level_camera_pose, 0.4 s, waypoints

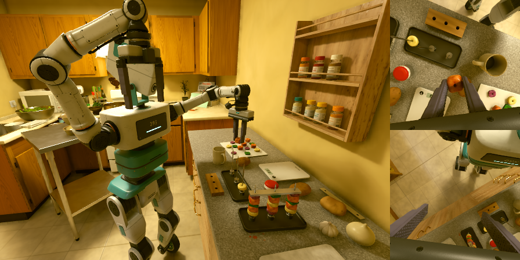R -165 103 587, 0 100 0, 54 0 84, 128. L 229 371 878, 0 100 0, -60 0 80, 35. Base. Camera 1487, -1 33 94, 100 2 0
R459526397500600500554500584128 L557593470500600500440500580035 B500500500

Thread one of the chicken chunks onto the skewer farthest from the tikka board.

L555593445500600499463501593034
